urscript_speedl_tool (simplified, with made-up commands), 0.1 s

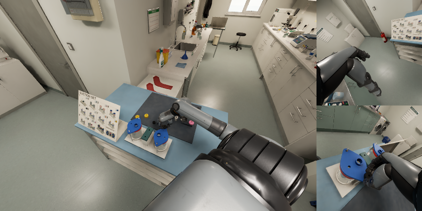R 44 650 448, 1 100 -2, -100 1 0, 19, tips 17 28 123, 25 64 125, 6 63 125, -14 43 56. L -577 226 -126, 0 100 0, 62 0 -79, 96, tips 17 13 122, 29 -106 123, 6 -107 125, -18 -107 121. Base. Head -38 45. Camera 826, 0 71 71, 100 0 0

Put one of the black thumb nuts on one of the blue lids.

right: speedl(in_tool([-0.001, -0.004, 0.019, 0.00, 0.00, 0.00]), a=5)
right: rq_move(244)
right: set_thumb([0.000, 0.000, 0.000])
right: set_index([0.000, 0.000, 0.000])
right: set_middle([0.000, 0.000, 0.000])
right: set_ring([0.000, 0.000, 0.000])
left: speedl(in_tool([0.000, 0.000, 0.000, 0.00, 0.00, 0.00]), a=5)
left: rq_move(0)
left: set_thumb([0.000, 0.000, 0.000])
left: set_index([0.000, 0.000, 0.000])
left: set_middle([0.000, 0.000, 0.000])
left: set_ring([0.000, 0.000, 0.000])
set_base([0.000, 0.000, 0.00])
set_head([0.00, 0.00])
